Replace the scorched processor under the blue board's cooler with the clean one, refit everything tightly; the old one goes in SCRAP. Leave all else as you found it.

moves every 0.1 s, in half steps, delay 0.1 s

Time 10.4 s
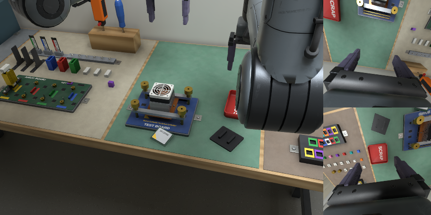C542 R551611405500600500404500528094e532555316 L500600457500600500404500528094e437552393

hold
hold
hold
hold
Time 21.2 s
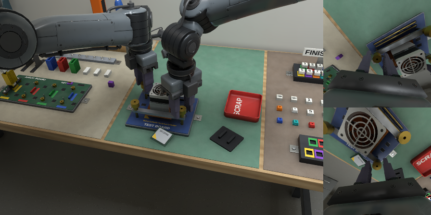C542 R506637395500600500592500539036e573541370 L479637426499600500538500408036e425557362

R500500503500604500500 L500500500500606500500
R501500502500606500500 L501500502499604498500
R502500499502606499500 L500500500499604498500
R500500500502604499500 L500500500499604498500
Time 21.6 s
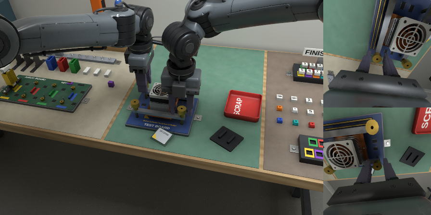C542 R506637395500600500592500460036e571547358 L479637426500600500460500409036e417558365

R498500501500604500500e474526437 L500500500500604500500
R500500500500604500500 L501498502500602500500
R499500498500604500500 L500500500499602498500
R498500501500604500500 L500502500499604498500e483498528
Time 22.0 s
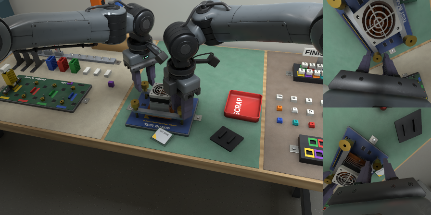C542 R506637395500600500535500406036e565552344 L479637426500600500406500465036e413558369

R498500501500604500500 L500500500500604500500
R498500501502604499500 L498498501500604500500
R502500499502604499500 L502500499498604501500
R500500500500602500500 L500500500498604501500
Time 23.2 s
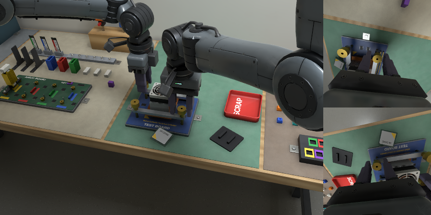C542 R506637395500600500411500545036e544555318 L479637426500600501546499589036e407551401

R497500500500604500500 L498500501497602500500
R500500500500604497500 L500500500498604501500
R503500500499604498500 L503500500500604500500
R500500500500604500500 L500500500500604500500
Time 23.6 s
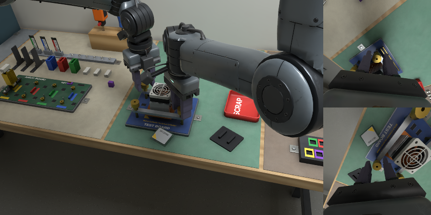C542 R506637395500600499471501596036e536555316 L479637426500600500596500529036e407545414

R497500500502604499500e463500497 L500498500500604500500
R500500500502602499500 L502498499500604500500
R501500502500602500500 L502500499500604500500
R498500501500604500500 L498500501498604501500
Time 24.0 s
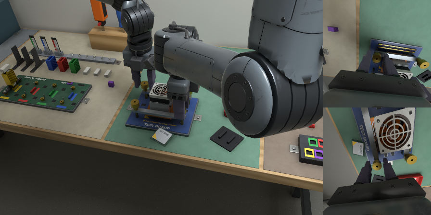C542 R506637395499600500548500588036e525554316 L479637426500600501588501452036e409539424

R500500500499604498500e437490509 L500500500498604501500
R502500499499596498500 L500500500499598498500
R502500499499558498500 L502500499499560498500
L498500501500520500500
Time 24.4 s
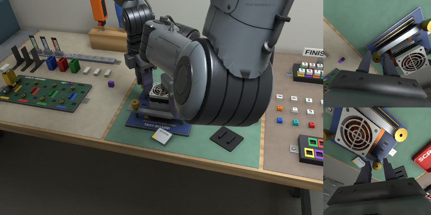C542 R505637395500600500592501540036e512552317 L479637426500600500540500408036e412533430

R503500500502502499500
R501500502500500500465 L501498502500500500465
R498500501
hold
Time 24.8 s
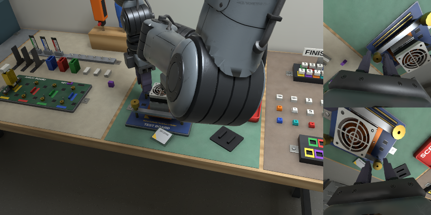C542 R506637395500600500592500539036e512552318 L479637426500600500538500408036e412533430

L502500499
hold
hold
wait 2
R500500500500456500500 L500500500500454500500
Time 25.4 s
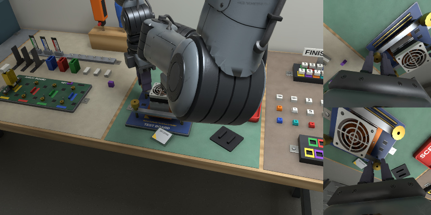C542 R506637395500600500592500539024e512552318 L479637426500600500538500408024e412533430

R500500500500412500500e572516489 L500500500500410500500
R500500500500396500500 L500500500500396500500
R500500500500394500500 L500500500500396500500
R500500500500394500500 L500500500500396500500
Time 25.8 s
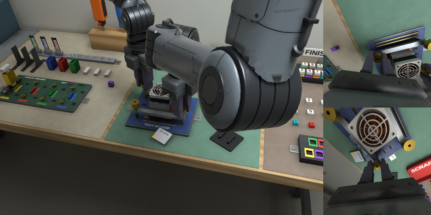C542 R506637395500600500552500585024e527555316 L479637426500600500586500449024e409539423

R500500500500392500500 L500500500500394500500
R500500500500392500500 L500500500500396500500
R500500500500394500500 L500500500500396500500
R500500500500394500500 L500500500500396500500
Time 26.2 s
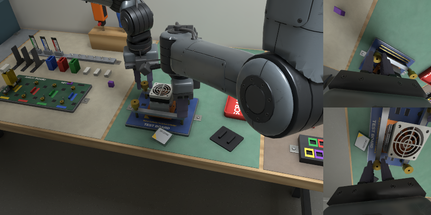C542 R506637395500600500474500597024e537555316 L479637426500600500597500526024e407545414

R500500500500394500500 L502500499500396500500
R498500501500394500500 L502500499500396500500e500528440
R498500501500394500500 L502500499500396500500
R498500501500396500500 L502500499500394500500
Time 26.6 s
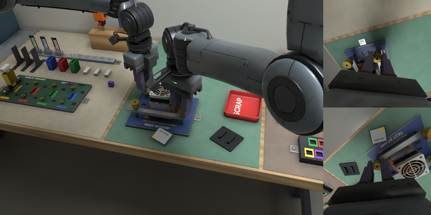C542 R506637395500600500413500548024e545555318 L479637426500600500549500587024e407551402

R498500501500396500500 L503500500500394500500
R498500501500396500500e532502526 L503500500500396500500
R498500501500396500500 L503500500500396500500
R498500501500396500500 L501500502502396499500
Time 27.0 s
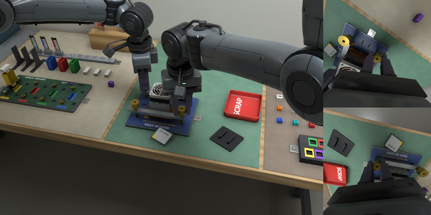C542 R506637395500600500404500471024e551555323 L479637426500600500471500596024e408556388

R498500501500396500500 L501500502502396499500
R498500501500396500500 L501500502500396500500
R498500501500396500500 L501500502500396500500
R498500501500396500500 L501500502500396500500
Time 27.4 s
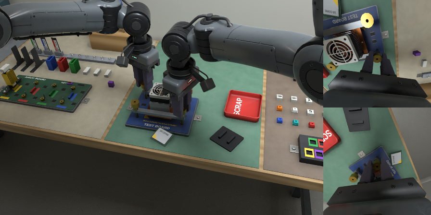C542 R506637395500600500454500411024e558555332 L479637426500600500411500546024e410557376

R498500501500396500500 L501500502500396500500
R498500501500396500500 L501500502500396500500
R498500501500396500500 L501500502500396500500
R498500501500396500500 L501500502500396500500
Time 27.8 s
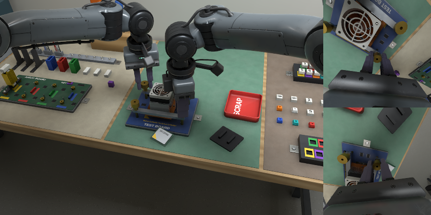C542 R506637395500600500532500405024e565552345 L479637426500600500405500468024e413558369

R498500501500396500500 L500500503500396500500
R497500500500396500500 L498500501502396499500
R497500500500396500500 L498500501500396500500
R497500500500396500500 L498500501500396500500e523498488
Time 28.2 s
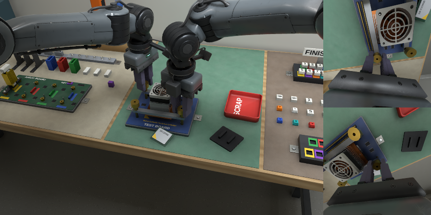C542 R506637395500600500591500457024e571547359 L479637426500600500457500410024e418558365

R498500501500396500500 L498500501500396500500
R498500501500396500500 L498500501500396500500
R500500500500398500500 L498502501500396500500
R500500500500396500500 L500500500500396500500
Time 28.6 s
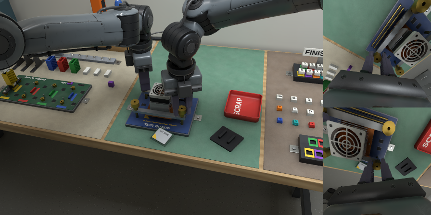C542 R506637395500600500594500535024e574540371 L479637426500600500535500406024e425557362

R500500500500402500512 L500500500500404500512e542494486
R500500500500440500500 L500502500500440500500
R500500500500480500500
hold
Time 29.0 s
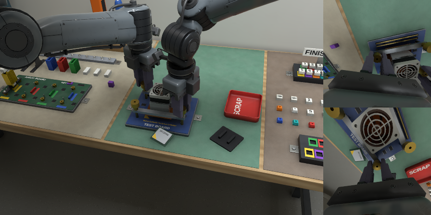C542 R506637395500600500560500580036e574537377 L479637426500600500580500440024e431556360

hold
hold
L500498500
hold
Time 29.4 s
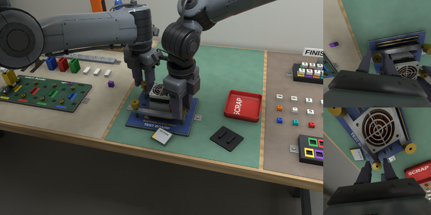C542 R506637395500600500560500580036e574537377 L479637426500600500580500440036e431556360

L500500500
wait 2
R498500501500546500500 L500500500500546500500
R498500501500592500500 L500500500500592500500
R499500498500608500500 L497500500500608500500
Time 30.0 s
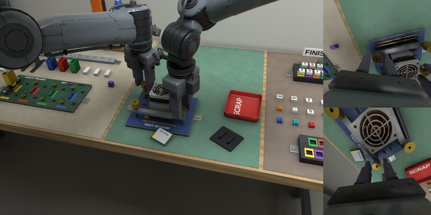C542 R506637396500600500577500563036e574539373 L479637426500600500563500422036e427557362

R500500500500610500500 L500500500500610500500
R502500499499610498500e488532440 L500500500500610500500
R502500499499610498500 L500500500500608500500
R500502500502610499500 L499500498499608498500
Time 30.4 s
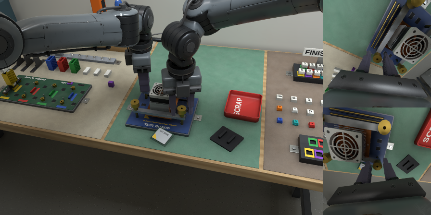C542 R506637395500600499599500485036e571546360 L479637426499600500484500401036e418557365

R501502502502610499500 L500500500499608498500
R500500500500608500500 L501500502500608500500e474500522
R497500500500608500500 L501500502500610500500
R498500501502610499500 L500500500499608498500
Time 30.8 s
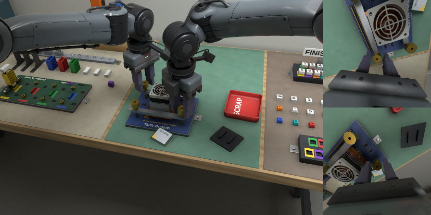C542 R506637395500600500555500416036e566551347 L479637426499600501416500446036e413557370

R500500500502610499500 L500500497497608500500
R500500500500608500500 L500500500500608500500
R498498501500608500500 L501500502500608500500e488498541
R500500500500608500500 L500500500498608501500
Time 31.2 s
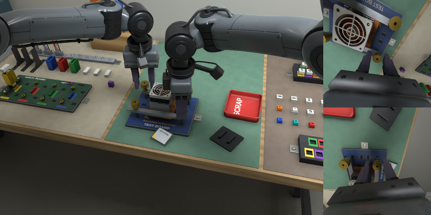C542 R506637395500600499474499403036e558555333 L479637426500600501403500526036e410557377

R500500500502608499500 L500500500498608501500
R500500500502608499500 L502500499499610498500
R500500500502608499500 L500500500500608500500
R500498500500608500500 L500500500498608501500
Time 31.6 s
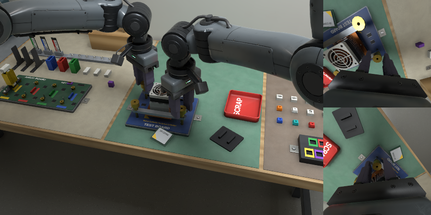C542 R506637395500600500411500455036e551555323 L479637426500600501455499589036e408555388

R500498500500608500500 L500500500498608501500e495480571
R498500501502608499500 L500500500500608500500
R500500503502608499500 L498500501500608500500
R500500500500608500500 L500500500498608501500
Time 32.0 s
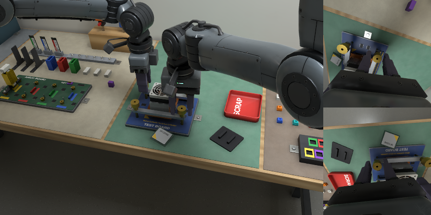C542 R506637395500600500407500536036e545555318 L479637426500600501536499593036e406551403

R500500500500610500500 L500500500498610501500
R501500502502610499500 L500500500498610501500
R500500500500608497500 L500500500500608500500
R500500500499608498500 L502500499499608498500
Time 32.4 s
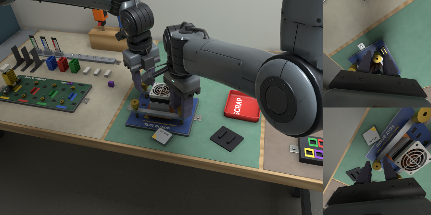C542 R506637395500600500464500593036e537555316 L479637426499600501594500535036e407544415

R500500500500608500500 L501498502499608498500
R500500500502608499500e453498500 L501500502500608500500
R500500500500600497500 L500500500500602500500
R502500499499562498500 L500500500500564500500
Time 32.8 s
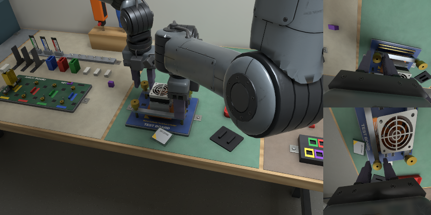C542 R506637395500600500545500589036e526555316 L479637426500600500589500455036e409538425

R500500500500520500500
L500500497498502501500
R500500500500500500465 L502500499498500501465
hold
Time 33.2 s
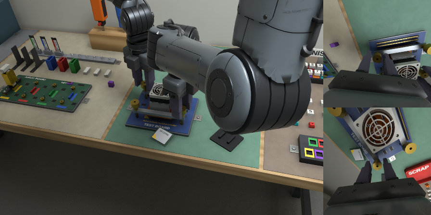C542 R506637395500600500560500580036e524554316 L479637426500600500580500439036e410537426

hold
hold
hold
hold
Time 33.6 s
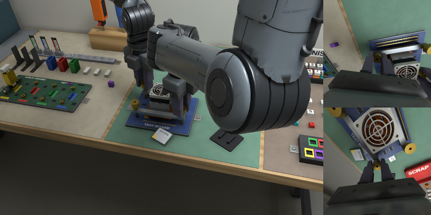C542 R506637395500600500561500580024e524554316 L479637426500600500580500439024e410537426

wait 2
R500500500500454500500 L500500500502454499500
R500500500500408500500 L500500500502408499500
R500500500500392500500 L500500500500392500500
R500500500500390500500 L502500499500392500500e489532451
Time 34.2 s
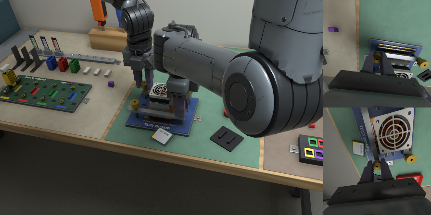C542 R506637395500600500511500599024e532555316 L479637426500600500599500490024e408541420

R500500500500390500500 L502500499500392500500
R501500502500392500500 L502500499500392500500
R501500502500392500500 L502500499500392500500
R501500502500390500500 L502500499500392500500
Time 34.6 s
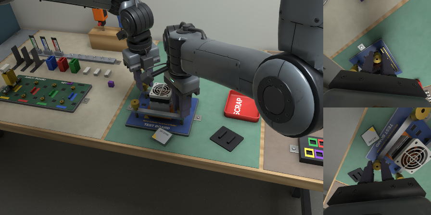C542 R506637395500600500434500575024e541555317 L479637426500600500575500566024e407548409

R501500502500390500500 L502500499500392500500
R501500502500392500500e538500521 L503500500500392500500
R500500503500392500500 L503500500500392500500
R500500503500392500500 L503500500502392499500
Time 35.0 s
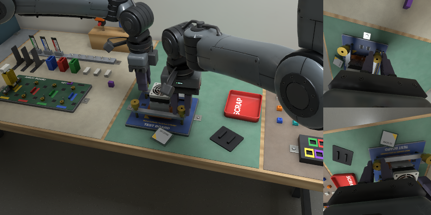C542 R506637395500600499400500502024e548555321 L479637426500600500502500600024e407553396

R500500503501392502500 L503500500502392499500
R498500501501390502500 L503500500500392500500
R498500501501390502500 L503500500500392500500
R498500501501392502500 L501500502500392500500
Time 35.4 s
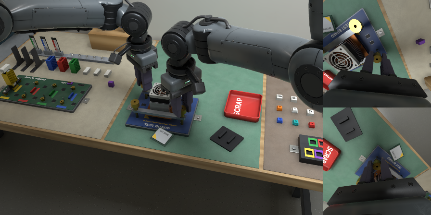C542 R506637395500600500431500428024e554555327 L479637426500600500428500570024e409556382

R498500501500392500500 L501500502500392500500
R498500501500392500500 L501500502500392500500
R498500501500392500500 L501500502500392500500
R498500501500394500500 L501500502502392499500
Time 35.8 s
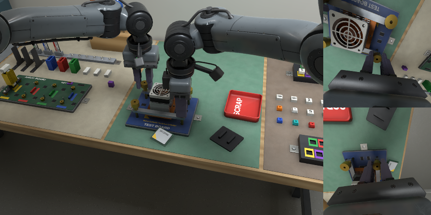C542 R506637395501600500507500400024e562553339 L479637426500600500400500494024e411557373

R498500501500394500500 L501500502502392499500
R497500500500392500500 L501500502500392500500
R497500500498392501500 L501500502500394500500
R497500500498394501500 L500500500502394499500
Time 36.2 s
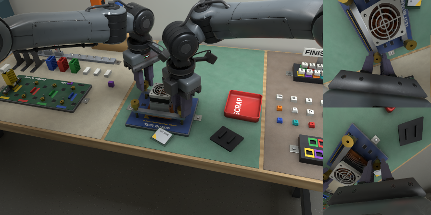C542 R506637395500600500578500437024e569549354 L479637426500600500437500423024e415557367

R497500500500394500500 L500500500502394499500e521500485
R499500498500392500500 L500500500500392500500
R499500498498392501500 L500500500500392500500
R499500498498392501500 L500500500502394499500
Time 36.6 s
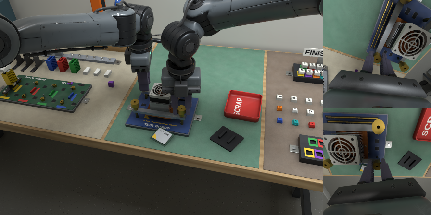C542 R506637395500600500599500514024e573543367 L479637426500600500514500401024e421557363

R500500500500394500500 L500500500502394499500e536496485
R500500500500402500500 L500498500500402500500
R500496500500438500500 L500496500498440501500
R500494500500478500500 L500494500501480502500
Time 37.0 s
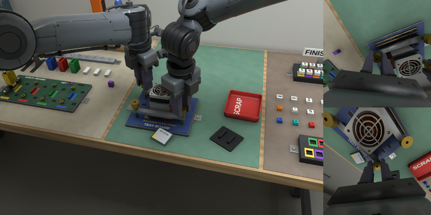C542 R506636395500600500569500573024e574537376 L479636426500600500573500431024e429556361

R500496500 L500494500501498502500
hold
hold
hold
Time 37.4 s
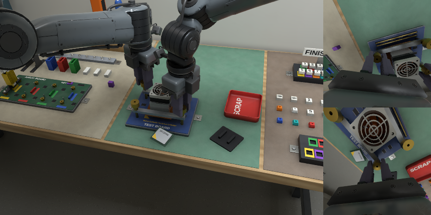C542 R506636395500600500568500574024e574537377 L479636426500600500573500432024e428556361

R500492500 L500494500
R501486502500508500500 L500488500500506500500
R507478510500542500500 L500488503500540500500
R514474519500578500500 L496492505500578500500
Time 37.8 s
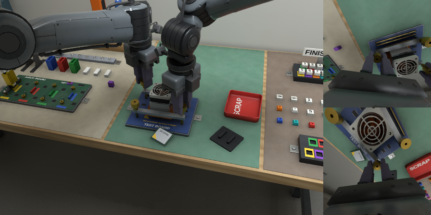C542 R507633396500600500577500564024e575537375 L479634426500600500564501423024e426557362

R529476539500598500500 L490494510500600500500
R540482557500606500500 L488496517499606498500
R547488570500610500500 L483502525499608498500
R546496573500610500500 L480506527500610500500
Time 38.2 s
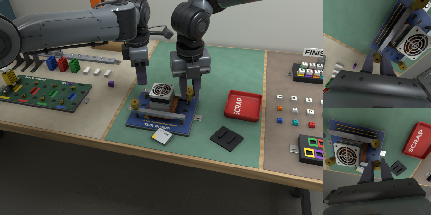C542 R514629408500600500600500490024e577539370 L477633430500600500490500401024e418557365

R543502575500610500500 L479510533500610500500
R540506577500610500500 L482514536500608500500
R536510578500608500500 L486516538500608500500e490500537
R533516578500608497500 L489520536498608501500e490500547
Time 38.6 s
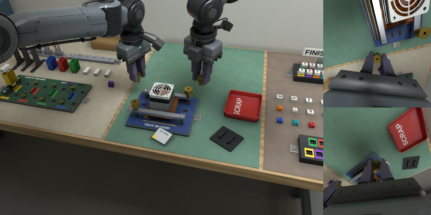C542 R524630424499600499559500419024e573541371 L473636437499600501419500441024e415558371

R527522580500608497500 L493522535499608498500e495498554
R523528578502608499500 L500522530499610498500
R521536572502610499500 L503522525500610500500
R516544562502608499500 L507522520500608500500
